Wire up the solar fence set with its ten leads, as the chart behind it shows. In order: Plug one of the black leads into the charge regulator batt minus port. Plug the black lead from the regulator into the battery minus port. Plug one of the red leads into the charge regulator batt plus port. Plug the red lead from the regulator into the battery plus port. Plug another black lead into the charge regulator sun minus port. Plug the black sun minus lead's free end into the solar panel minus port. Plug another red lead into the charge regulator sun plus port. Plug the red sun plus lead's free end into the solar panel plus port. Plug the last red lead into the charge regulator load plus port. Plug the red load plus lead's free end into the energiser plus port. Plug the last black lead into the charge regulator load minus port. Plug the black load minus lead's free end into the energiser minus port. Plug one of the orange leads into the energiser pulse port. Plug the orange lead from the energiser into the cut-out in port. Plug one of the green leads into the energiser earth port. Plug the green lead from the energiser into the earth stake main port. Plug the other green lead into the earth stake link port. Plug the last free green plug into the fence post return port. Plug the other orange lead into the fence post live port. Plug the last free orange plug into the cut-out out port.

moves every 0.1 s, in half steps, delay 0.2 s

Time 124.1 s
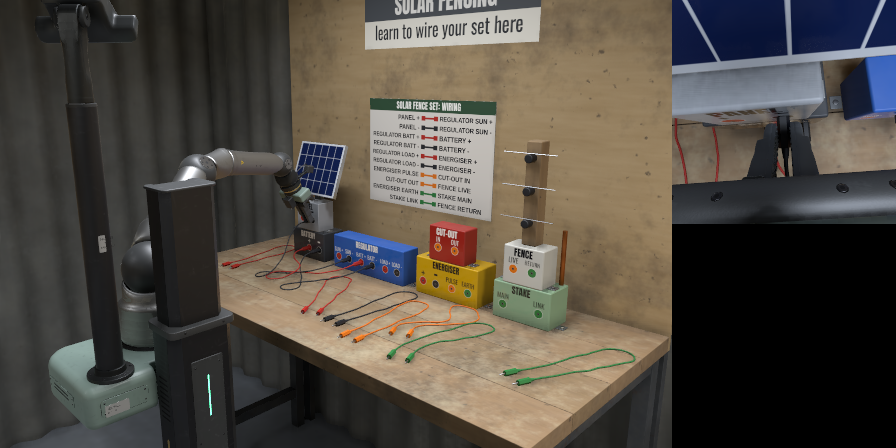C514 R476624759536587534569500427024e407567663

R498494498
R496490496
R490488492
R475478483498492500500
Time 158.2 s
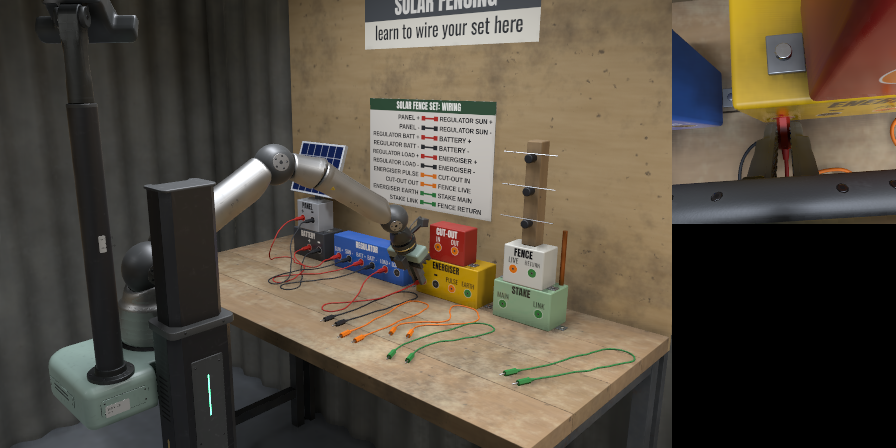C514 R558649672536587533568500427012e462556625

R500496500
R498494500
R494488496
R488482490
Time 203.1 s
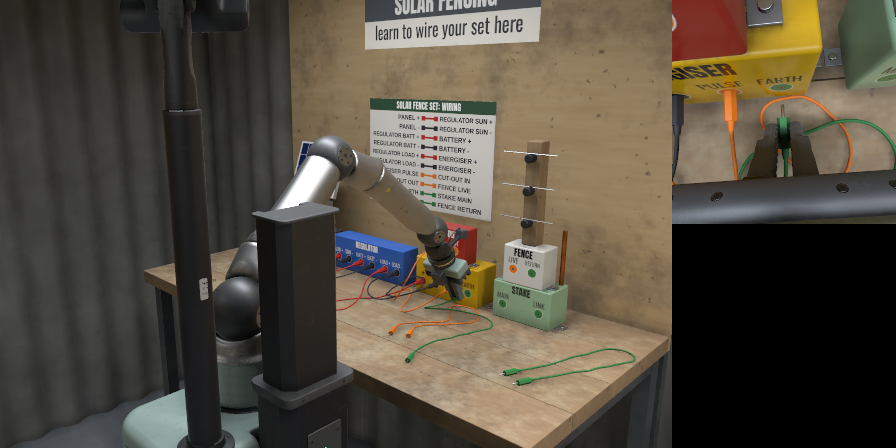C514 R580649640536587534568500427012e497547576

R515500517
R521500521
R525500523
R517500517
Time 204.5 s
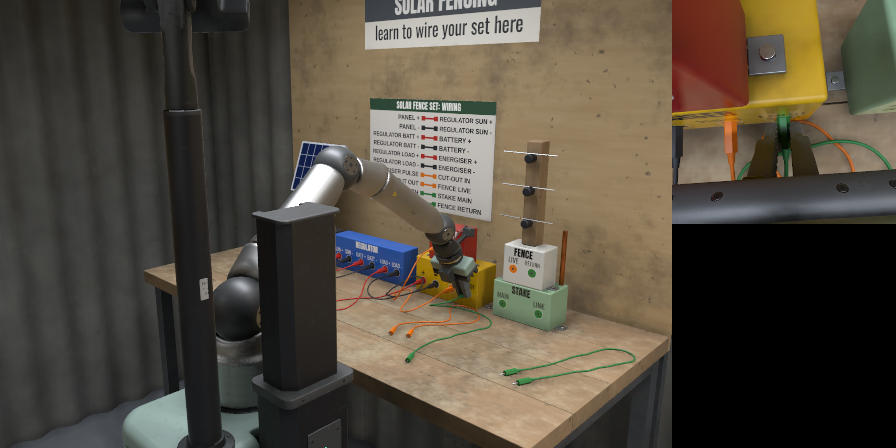C514 R585649644536587534568500427012e499553579

R500500500
R500498500500500500500
R498494498
R492488494
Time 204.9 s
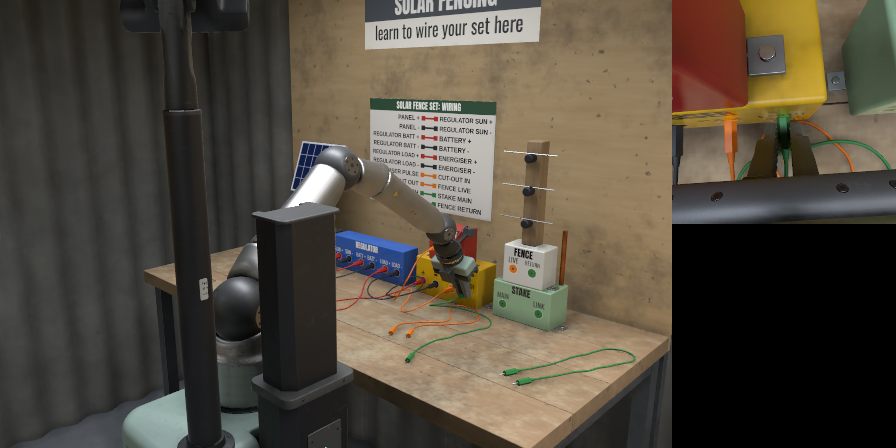C514 R585649644535587534569500428012e500553579

R484480485500502500500
R473468471500508500500
R461466455500520500500
R448470436500546500500
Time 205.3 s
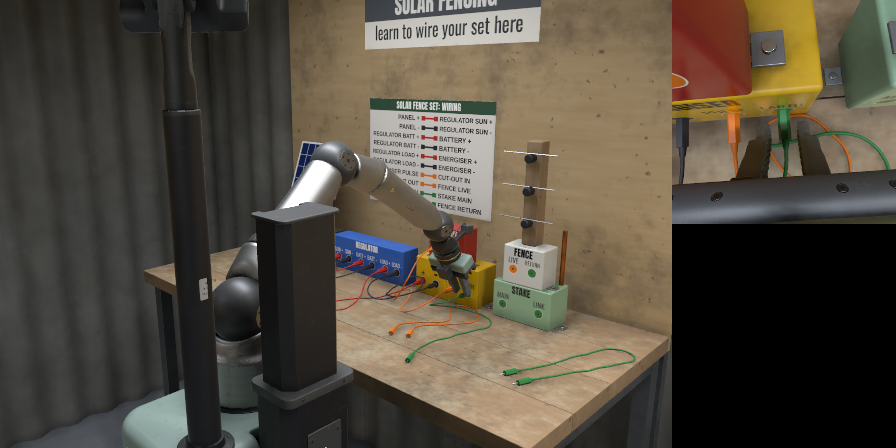C514 R582646642536587533568500426025e498550578

R442480422498572500500
R443488416498590500500
R445492410498596500500
R447494410498598498500e380566564
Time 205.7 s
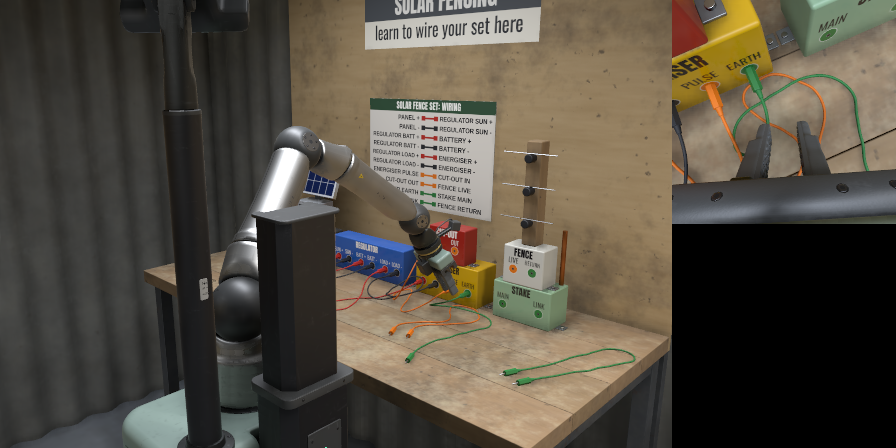C514 R570640625547587512524500403025e471543584

R449498410498598498500e404576557
R447502410498600498500
R449506406498600500500
R449508406498598500500
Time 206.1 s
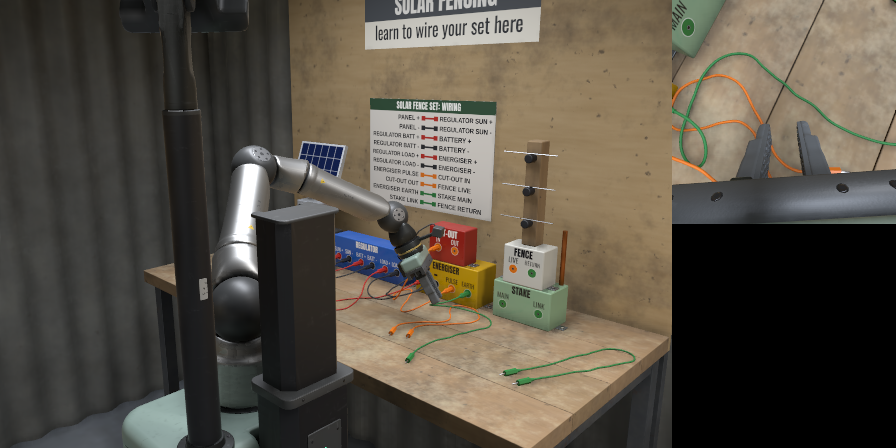C514 R559640607545587481461500408025e454553593

R451510406498598500500
R451514406498598500500
R453520408498598500500
R459524417498598500500e549540518
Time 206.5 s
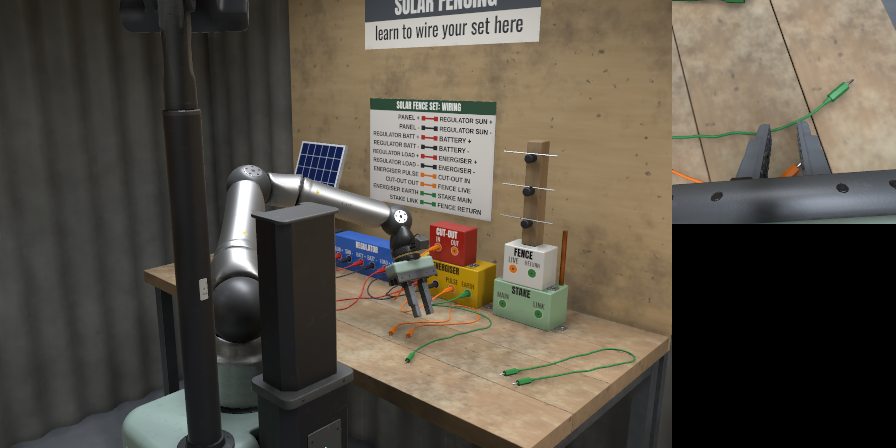C514 R547642584516587454405500467025e451567600

R466526433498592502500e560538514
R479526457500570502500e554528508
R491522480500548500500
R496512494500524500500
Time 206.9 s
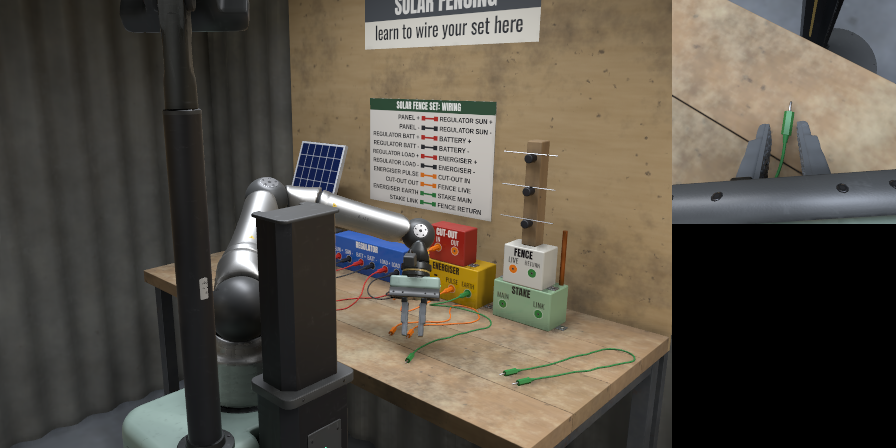C514 R540646570486587452404500528025e459573602

R498504498
hold
hold
R500524500
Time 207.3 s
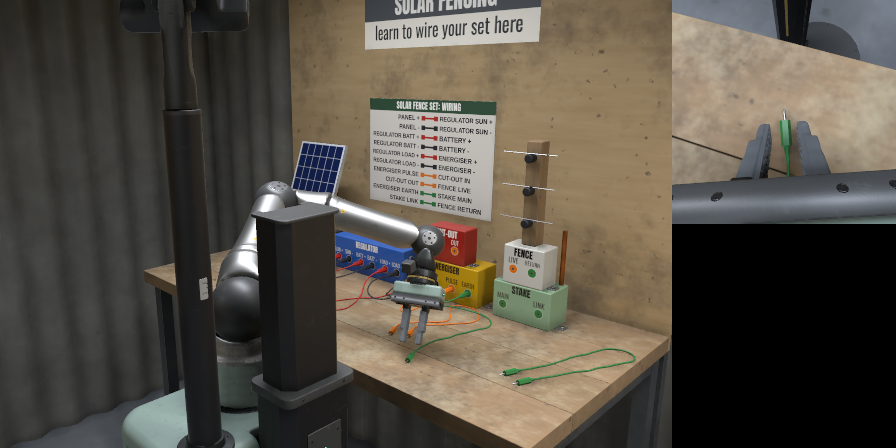C514 R539649568479587455410500543025e464575603

R500548500
R500544500498502500500
R500526500
hold
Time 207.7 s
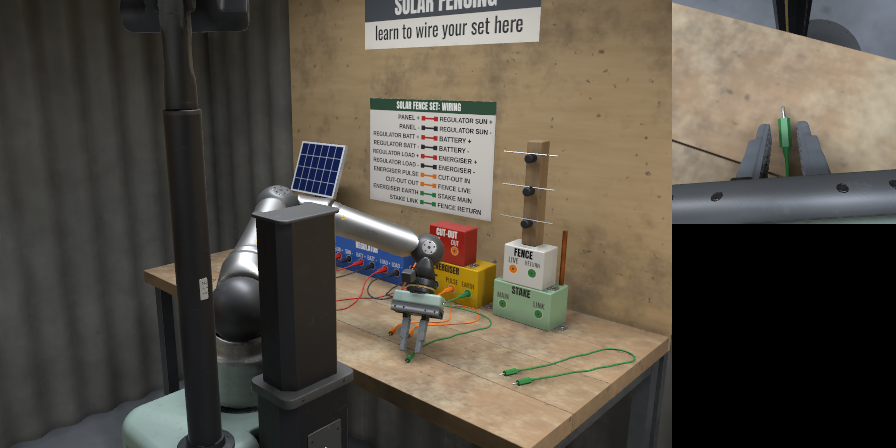C514 R539655568479587455409500543025e465578604

R500504500
hold
hold
R500498500500500500475
hold
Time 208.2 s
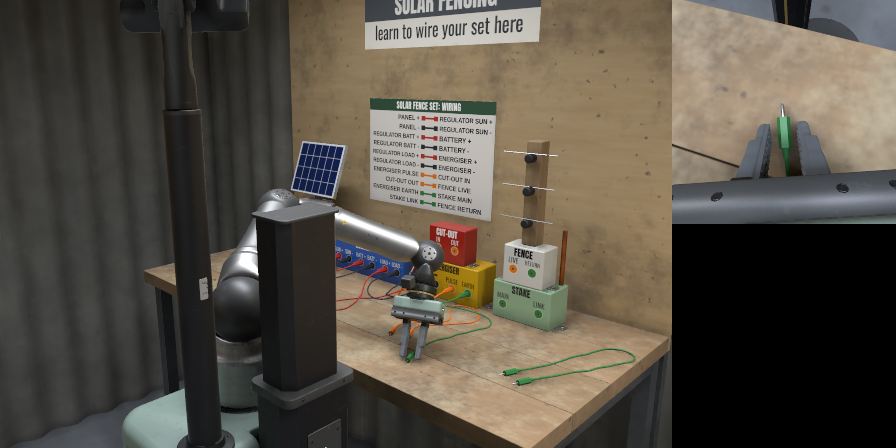C514 R539658568479586454410500543025e466580604

hold
hold
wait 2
R500492500
R502480502500496500500
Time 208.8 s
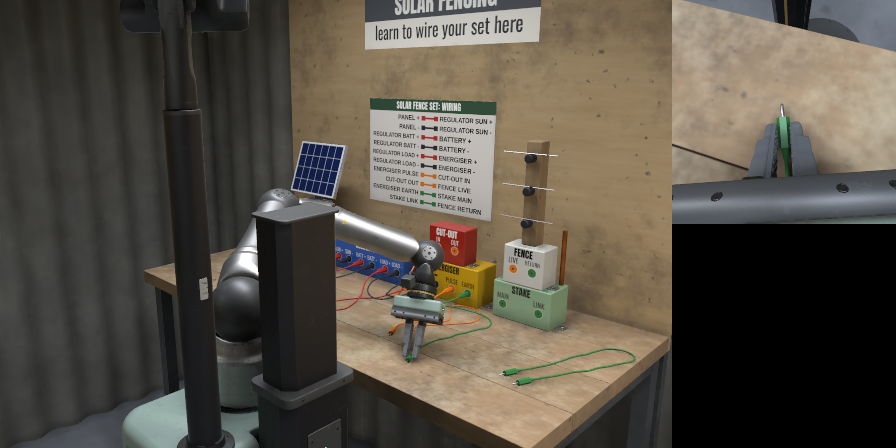C514 R539657568479586454410500543012e466580604

R510462510500484500500
R521450519500466500500
R537450531500440500500e470472493
R551458542500418500500e466474493
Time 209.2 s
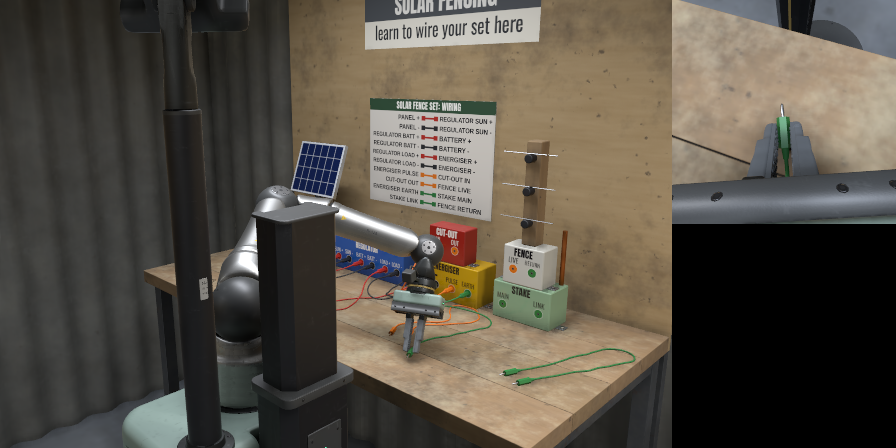C514 R540653569481586453408500538012e464577603

R560468550500408500500
R564476554500406500500
R566484556500406500500
R566490556502404500500
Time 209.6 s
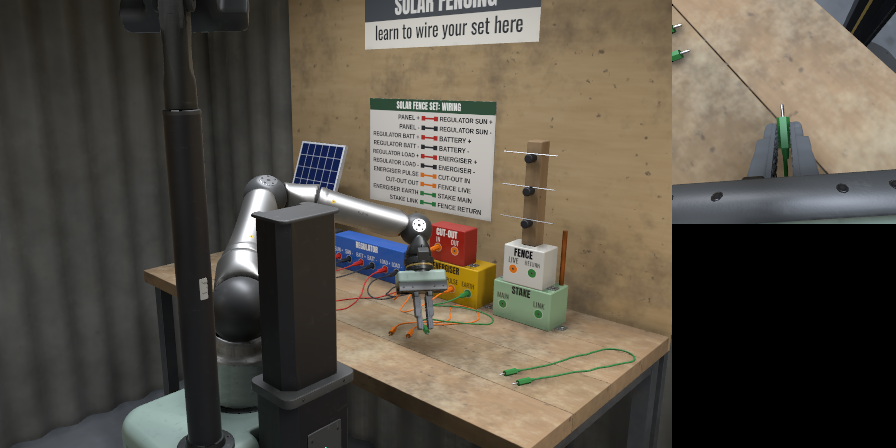C514 R550643578509587451402500482012e458570601

R566496556502404500500
R566500556500406500500
R566504556500406500500
R566506554502406500500
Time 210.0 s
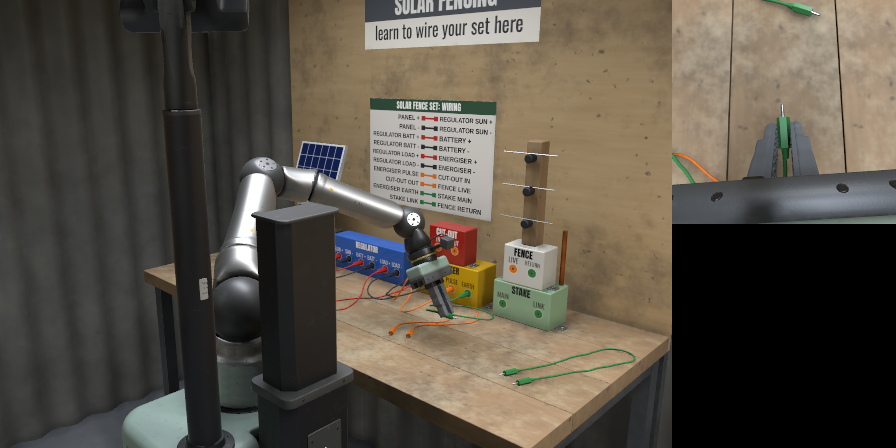C514 R567641592541587473446499416012e461555594

R562508550502412502500
R557508548502418502500
R555510548504420500500e619464414
R553514548504424500500e621488416
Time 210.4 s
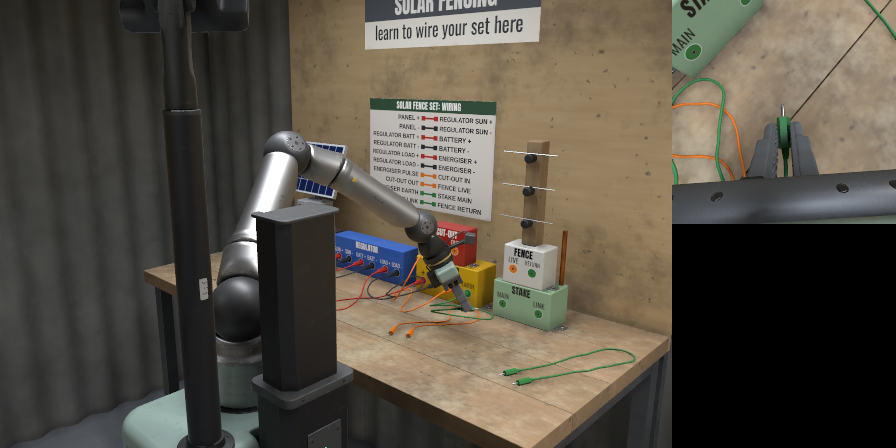C514 R579642603549587501504498400012e476543583

R553518546502432502500
R551518542502450502500
R541522537502468500500
R527520527502486500500
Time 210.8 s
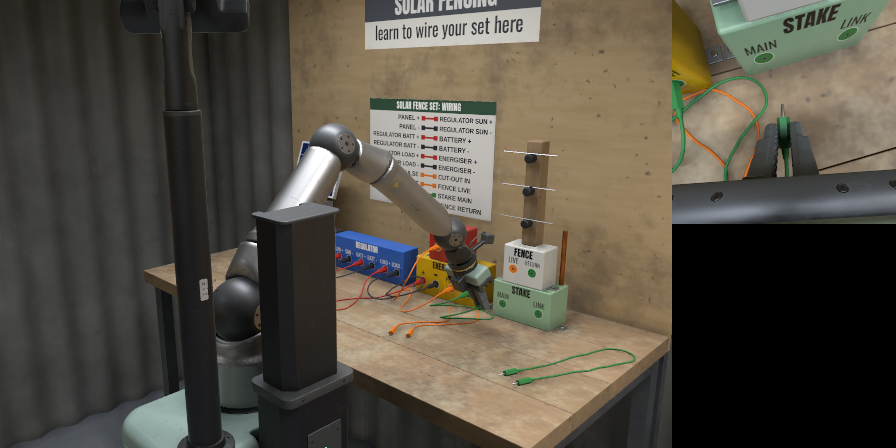C514 R593645614539587529561499421012e506542564

R516512515
R506506506
R502504502500500500500
R500500498
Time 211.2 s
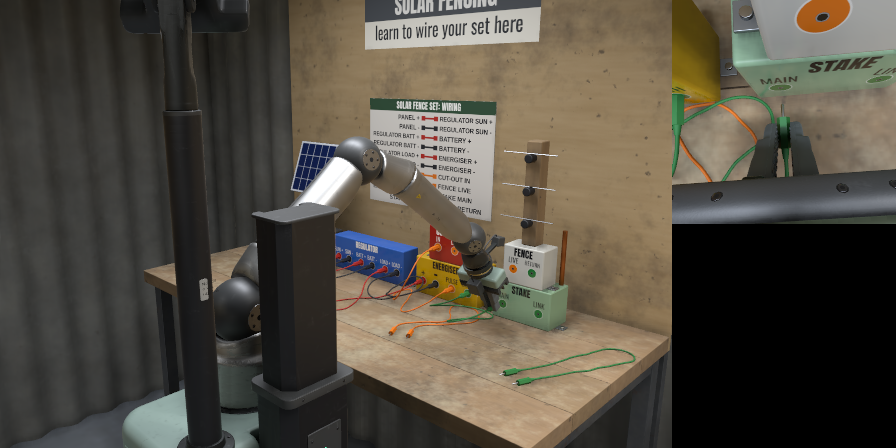C514 R598649619536587534569500427012e511547564

hold
R502500502
R508500508
R514500512
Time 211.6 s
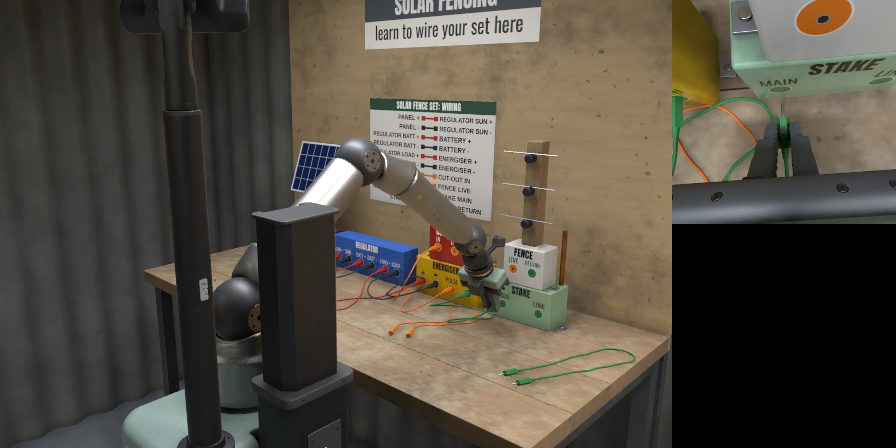C514 R598649620536587534569500427012e511547564

R516500515
R517500517
R523498523
R525500523
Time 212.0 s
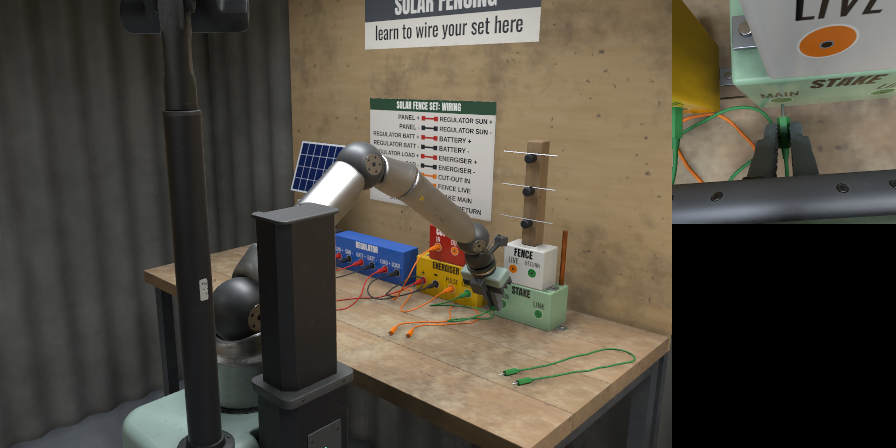C514 R600649622536587534569500427012e512550566

R519500517
hold
hold
R506500504
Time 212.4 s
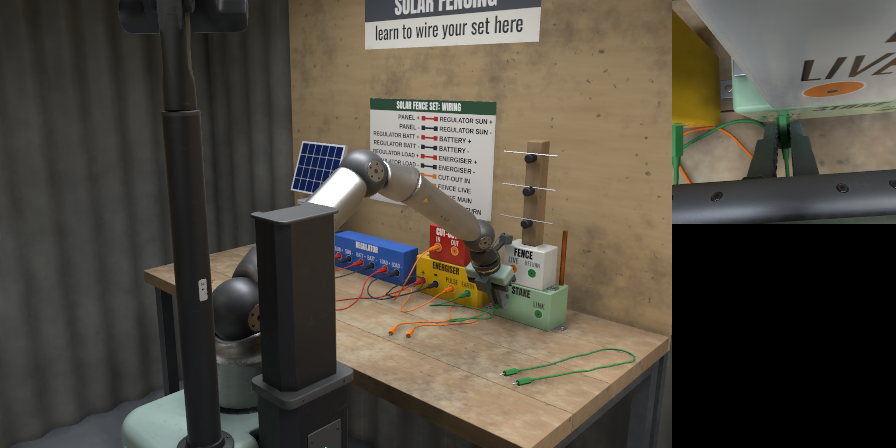C514 R603649625534588533569500427012e513554569

R498500500
R498500498
hold
hold
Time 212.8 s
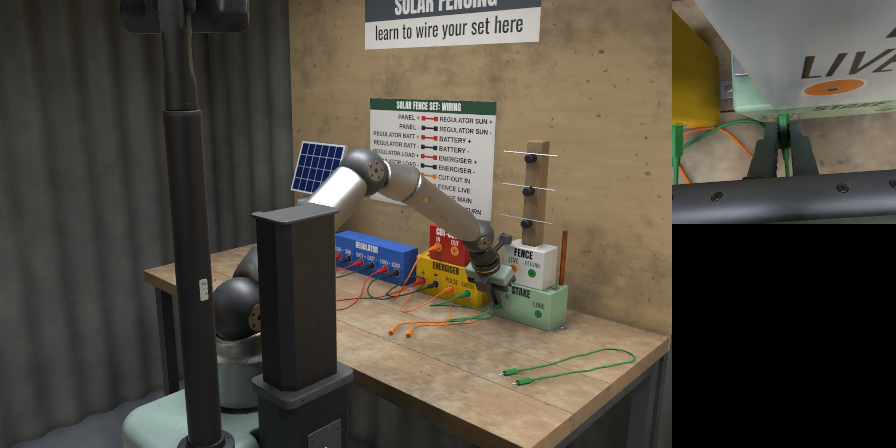C514 R603649625536587534569500427012e513552568

R500500498500500500513
R500498500
R500496500
R498494500
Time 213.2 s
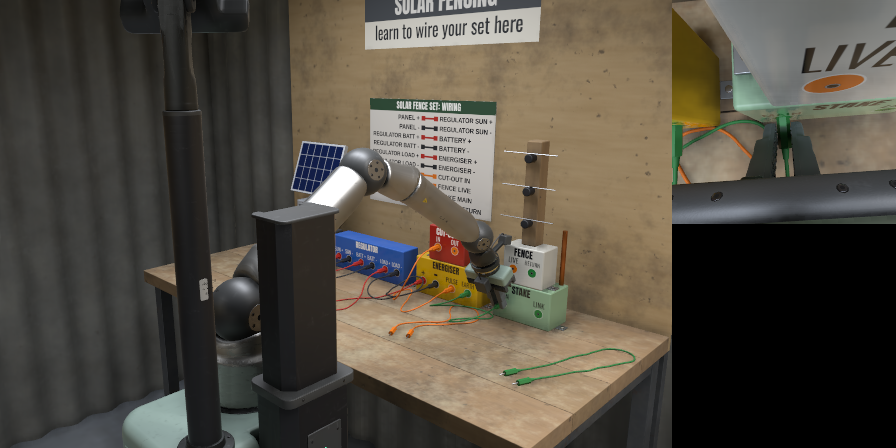C514 R603649624536587534569500427025e513552568

R494492496
R490488490500502500500
R483478477500508500500
R475470463500520500500
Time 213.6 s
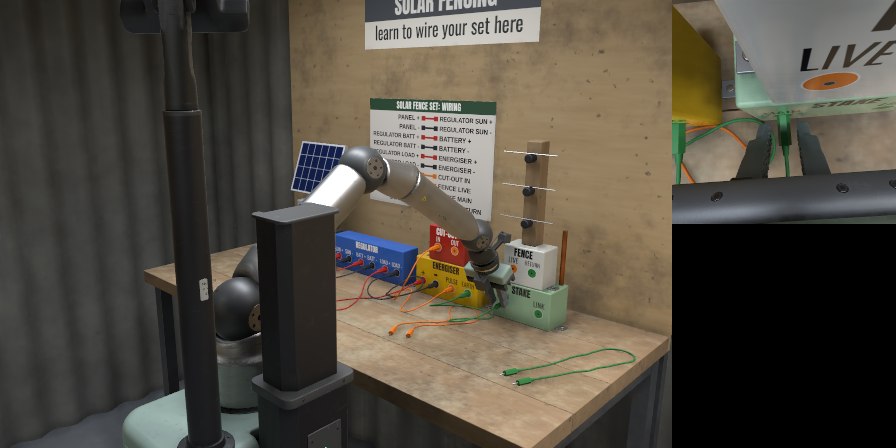C514 R602647624536587534569500427025e512551567

R472470447500546500500
R472478433500572502500
R476486425500588500500
R483490419498596500500
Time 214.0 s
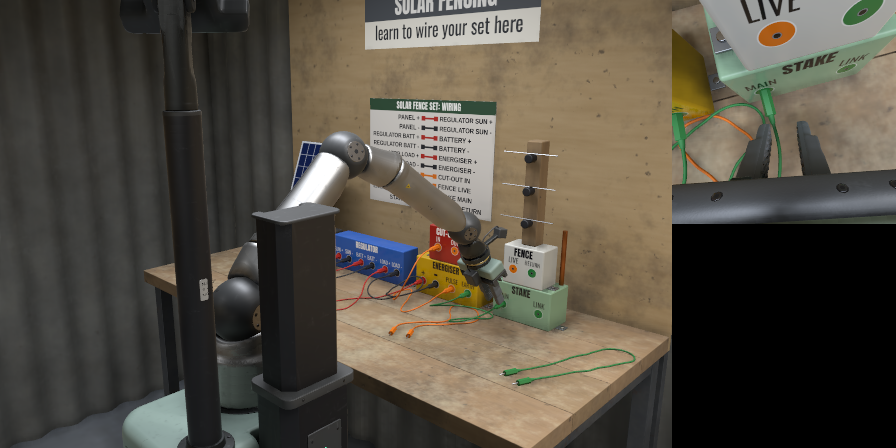C514 R597642614543587524548500412025e503544568

R488492422498600500500
R491494420498600498500
R493498418498598498500
R495500418498598500500
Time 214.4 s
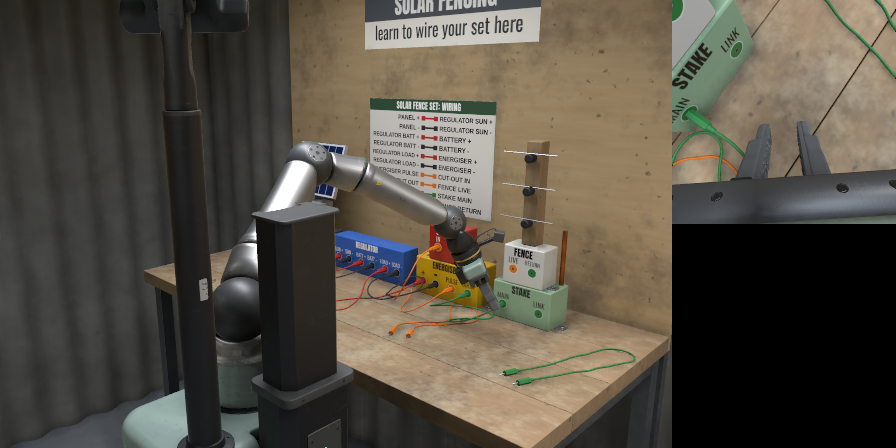C514 R593640597548587489477501403025e485551585

R499504418498598500500
R499506418498598500500
R499508418498598500500e574562494
R501508418500596500500e585552479
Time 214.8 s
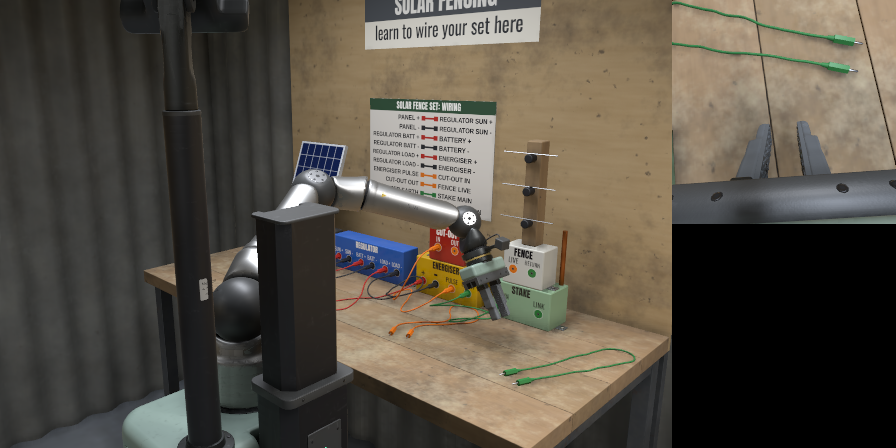C514 R592640578528587459417500445025e486567595

R501510418500596500500e593542463
R503512418500598500500e598538449
R505514418500598500500e598534437
R505516420500596500500e594528429
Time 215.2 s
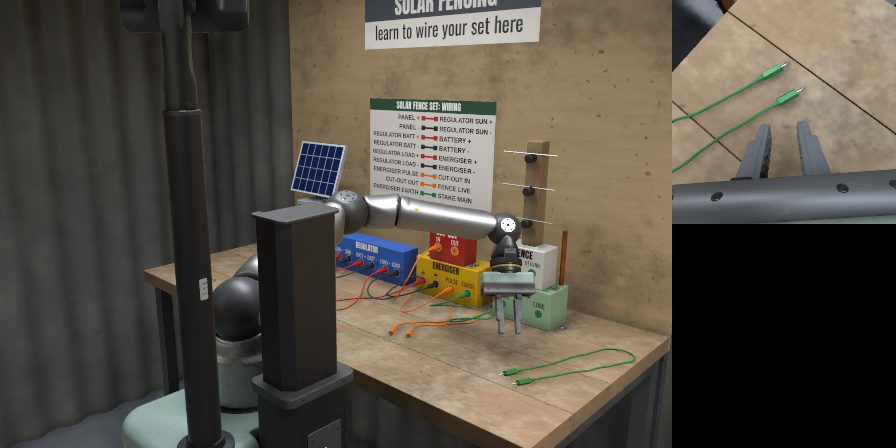C514 R593642558488587452403500525025e510581587

R502520430500596500500e589522423
R504524444500592500500e572524426
R503522464500570500500e550516444
R501518484500546500500e531510465
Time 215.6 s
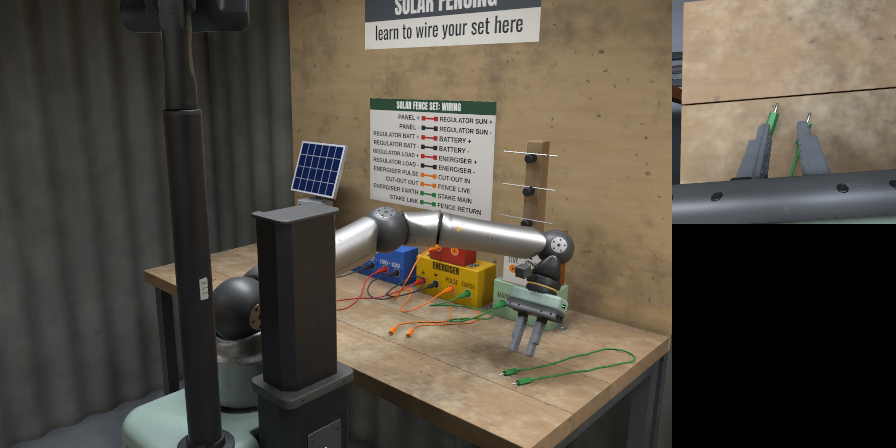C514 R593646544461587469438500578025e525585575

R500510496500524500500
hold
hold
hold
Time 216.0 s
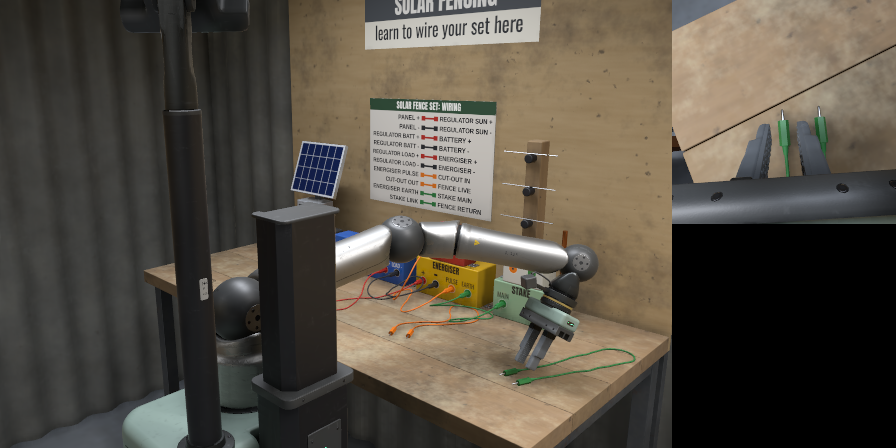C514 R594649540453586482465500593025e533588566

R500526498500498500500
R498548498
R498544498500498500500
R500524498
R500512500
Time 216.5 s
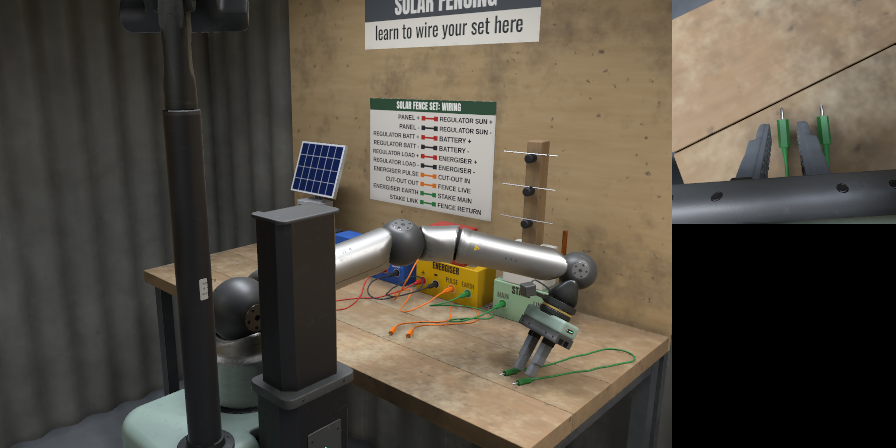C514 R594654540453586481464500593025e533591567

hold
R500500500
hold
R500500500502500500475
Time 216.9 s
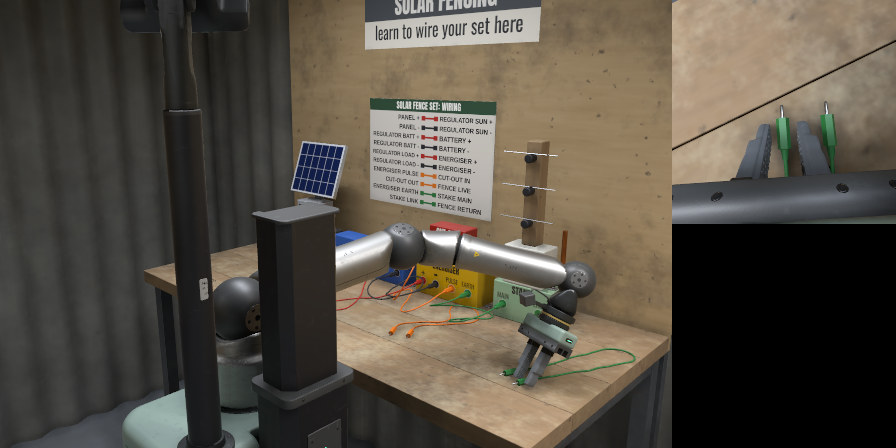C514 R594658540453586481463500593025e533592567

hold
R500500500500500500500
hold
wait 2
R500494500
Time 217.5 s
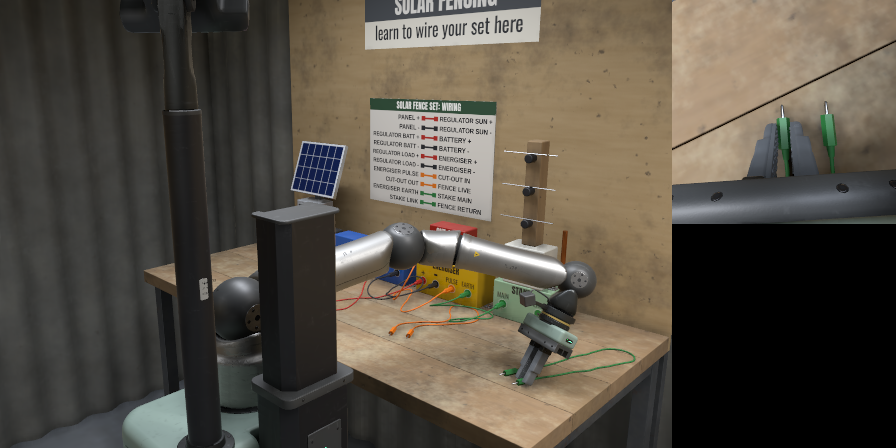C514 R594658540453587482463500593012e533592567

R500484502500498500500
R502470506500484500500
R504462512500466500500
R507456524500440500500
R509456536500416500500e446480558
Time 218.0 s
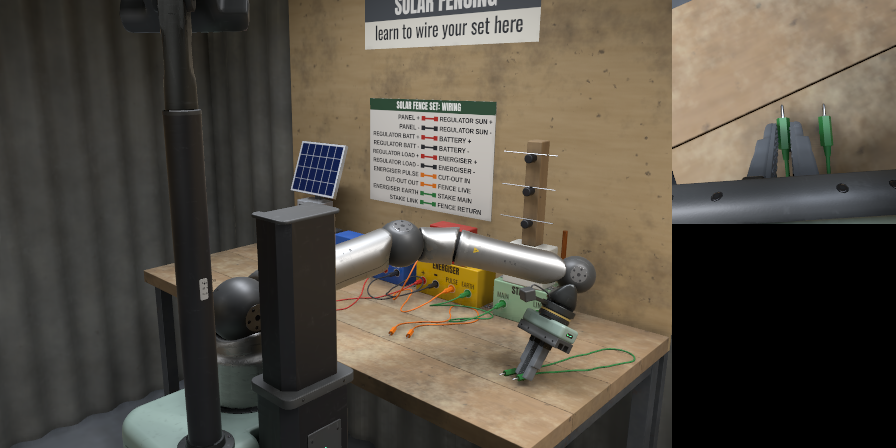C514 R594653541455587478455500589012e531589569

R510464548500406498500
R510472552500406498500
R510478554498406500500
R512484560498404500500
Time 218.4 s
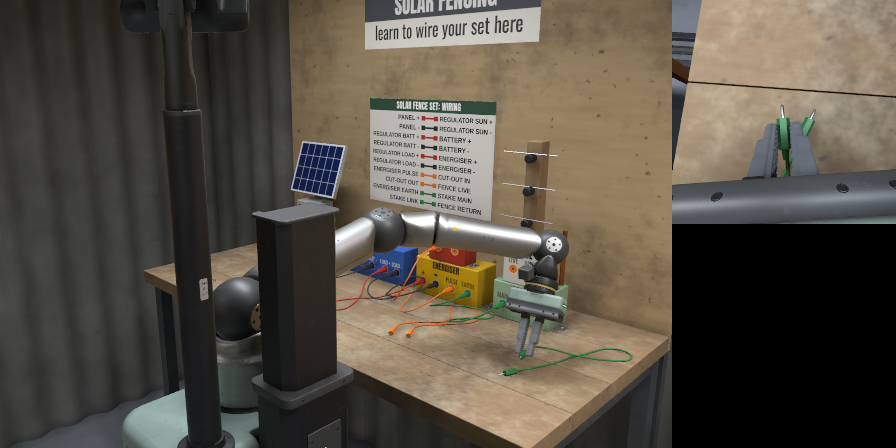C514 R596645548474587458415500553012e521585579

R512490560500404500500e419466545
R512492560502404500500
R512494560500406500500
R512498560500406500500
